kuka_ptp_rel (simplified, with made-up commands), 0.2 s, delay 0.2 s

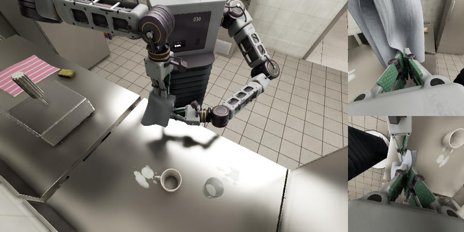R joints 140 54 -119 119 120 -89 11, 445 -204 283, 0 0 -100, 72 -69 1, 4. L joints 57 25 -75 92 136 -52 -67, 437 -178 115, -41 -90 -18, -90 37 23, 2. Torso joints 329. Camera 847 -264 705, -55 15 -82, 24 97 2

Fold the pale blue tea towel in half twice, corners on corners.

R: PTP_REL {A1 -0.13, A2 0.08, A3 -0.05, A4 0.01, A5 -0.16, A6 0.05, A7 -0.06}
R: GRIP(0.0)
L: PTP_REL {A1 5.42, A2 2.74, A3 -5.72, A4 5.27, A5 -3.36, A6 9.04, A7 10.92}
L: GRIP(0.0)
SET_torso({t1 -1.9})
